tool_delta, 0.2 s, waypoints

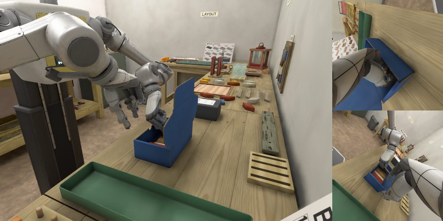R -93 210 466, 23 97 4, 27 -10 96, 23, tips 14 23 134, 17 78 135, 7 47 80, -11 44 71. L 6 356 700, 66 75 -2, 40 -33 85, 0, tips 17 -41 133, 18 -61 135, 7 -49 68, -11 -46 60. Base. Camera 407, 0 37 93, 100 0 0

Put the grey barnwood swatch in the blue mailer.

R500500500501500500501t500501501i500500500m499500500r500499499 L496498501498509501500t500501500i500499500m500500500r500501501 B500500500
